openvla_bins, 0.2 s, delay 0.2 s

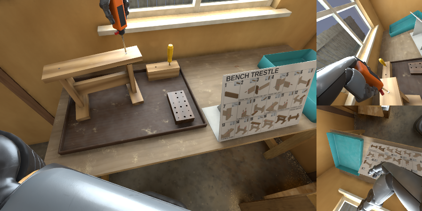R 570 -145 385, 26 -78 57, 0 59 81, 90, tips 17 -7 124, 28 99 125, 6 100 124, -17 101 121. L -147 -319 522, 3 57 82, -66 63 -41, 35, tips 20 -21 123, 26 -73 124, 6 -71 124, -14 -67 121. Base. Camera 1462, 0 -60 -80

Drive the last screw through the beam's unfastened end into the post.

128 128 128 128 128 128 240 128 128 128 128 128 128 128 128 128 128 128 128 128 129 129 128 128 128 54 128 128 128 128 128 128 128 128 128 128 128 128 128 128 128
